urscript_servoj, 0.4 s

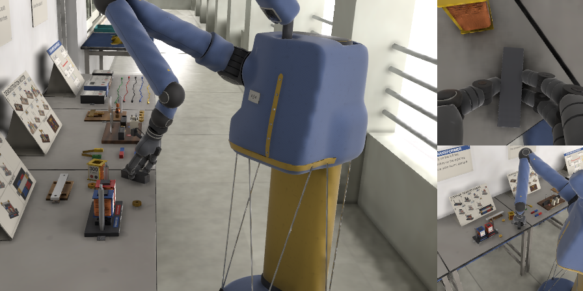R joints 121 21 -135 136 -73 -2 -4, 549 -253 28, 13 -42 -90, -95 -31 1, 25, tips 0 -23 176, 15 24 178, -15 24 177. Torso joints 628. Base. Camera 1590 1279 780, -65 -69 -33, -74 68 4
servoj([2.1163, 0.3667, -2.3614, 2.3782, -1.2827, -0.0406, -0.0763])
rq_move(214)
set_thumb([0.000, -0.023, 0.176])
set_index([0.015, 0.024, 0.178])
set_middle([-0.015, 0.024, 0.177])
set_torso([0.628])
set_base([0.000, 0.000, 0.0000])

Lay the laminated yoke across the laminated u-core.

servoj([2.1356, 0.3719, -2.3516, 2.3871, -1.2887, -0.0291, -0.0784])
rq_move(241)
set_thumb([0.000, 0.004, 0.163])
set_index([0.015, 0.001, 0.170])
set_middle([-0.015, 0.002, 0.170])
set_base([0.000, 0.000, 0.0002])
